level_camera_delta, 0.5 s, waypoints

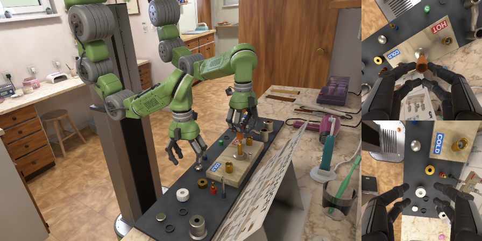R -25 452 642, 0 100 -1, 90 0 -43, 50, tips 18 -33 146, 18 33 146, -18 33 146, -18 -33 146. L 181 423 759, 0 100 0, 91 0 42, 19, tips 19 17 146, 18 -18 146, -18 -6 143, -18 6 143. Base. Camera 593, -4 43 90, 99 10 0

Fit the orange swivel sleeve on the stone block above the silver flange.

R500500500500500500501t500499501i500499500m500500500r500500500 L500520500500500500485t500489496i500516494m500504498r500495498 B500500500
